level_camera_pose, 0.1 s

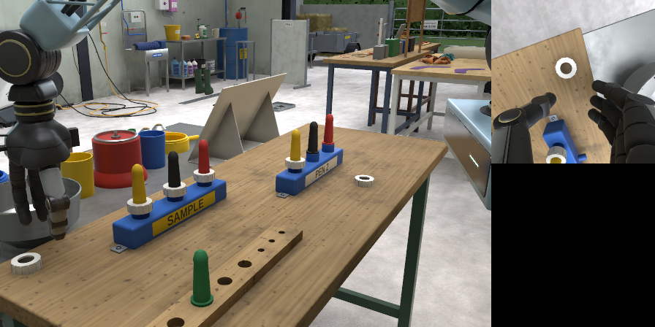R -342 351 760, 0 100 0, -60 0 80, 62, tips 0 -44 176, 30 42 178, 0 42 178, -30 41 178. Base. Camera 425, 0 31 95, 100 0 0
R415588440500600500440500580062t500500500i500500500m500500500r500500500 B500500500

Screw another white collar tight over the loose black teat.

R413584438500600500439500580063t500499500
